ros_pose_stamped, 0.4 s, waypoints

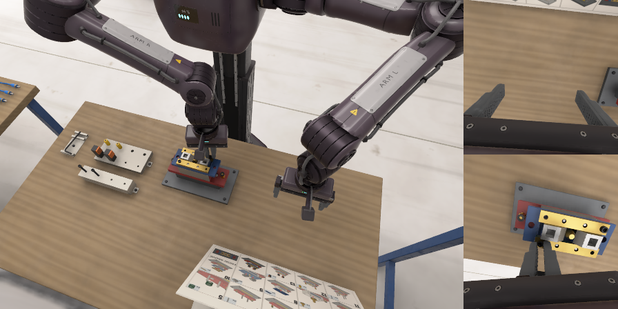R 351 81 150, 0 0 -100, 29 -96 0, 9. L 423 361 172, 0 0 -100, 1 -100 0, 110. Base. Camera 709 287 857, -46 -18 -87, -31 95 -3
right_pose: {position: {x: 0.3510, y: 0.0812, z: 0.1495}, orientation: {x: 0.989, y: 0.147, z: 0.000, w: 0.002}}
right_gripper: {position: 0.0087}
left_pose: {position: {x: 0.4230, y: 0.3612, z: 0.1722}, orientation: {x: 1.000, y: 0.003, z: -0.001, w: 0.000}}
left_gripper: {position: 0.1100}
base: {forward: 0.0000, left: 0.0000, turn_left: 0.000}

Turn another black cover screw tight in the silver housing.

right_pose: {position: {x: 0.3508, y: 0.0833, z: 0.1499}, orientation: {x: 0.998, y: -0.057, z: 0.001, w: 0.002}}
right_gripper: {position: 0.0003}
left_pose: {position: {x: 0.4231, y: 0.3615, z: 0.1721}, orientation: {x: 1.000, y: 0.003, z: -0.001, w: 0.000}}
base: {forward: 0.0001, left: -0.0001, turn_left: 0.000}
